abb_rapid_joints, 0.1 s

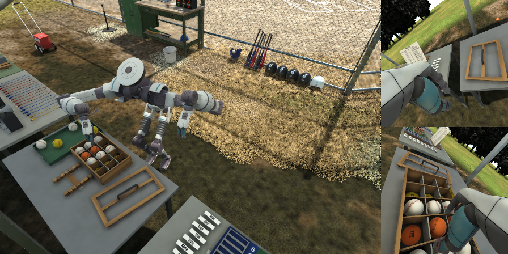R joints 116 57 -63 129 -105 77 -144, 638 -125 140, 0 1 -100, 82 57 1, 50, tips 22 10 153, 21 106 154, 9 54 93. L joints 150 95 -71 111 88 -96 22, 534 594 340, 0 1 -100, -99 -13 0, 15, tips 21 -40 154, 34 -75 155, 9 -75 155. Torso joints 257. Base. Camera 1503 1027 1355, -69 -27 -67, -35 94 -1
T_ROB_R: MoveAbsJ [116.2,57.3,-63.1,129.1,-105.1,76.7,-143.8], vmax, fine, tool0;
T_ROB_R: g_MoveTo 49.6;
T_ROB_R: Set_thumb [21.9,10.2,153.3];
T_ROB_R: Set_index [21.4,105.9,154.5];
T_ROB_R: Set_middle [8.9,54.4,92.6];
T_ROB_L: MoveAbsJ [150.1,94.7,-70.7,111.2,88.3,-96.3,22.2], vmax, fine, tool0;
T_ROB_L: g_MoveTo 14.6;
T_ROB_L: Set_thumb [21.3,-40.3,153.6];
T_ROB_L: Set_index [33.7,-75.0,154.9];
T_ROB_L: Set_middle [9.2,-75.4,154.8];
Set_torso [257.5];
Set_base [0.0,0.0,0.0];

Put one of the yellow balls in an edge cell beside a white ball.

T_ROB_R: MoveAbsJ [115.2,62.6,-62.1,128.3,-104.3,75.9,-145.1], vmax, fine, tool0;
T_ROB_R: g_MoveTo 50.3;
T_ROB_R: Set_thumb [21.9,10.0,153.3];
T_ROB_R: Set_index [21.4,105.5,154.5];
T_ROB_R: Set_middle [8.9,54.9,91.8];
T_ROB_L: MoveAbsJ [150.1,94.7,-70.8,111.2,88.2,-96.2,22.3], vmax, fine, tool0;
Set_base [0.0,0.1,0.0];
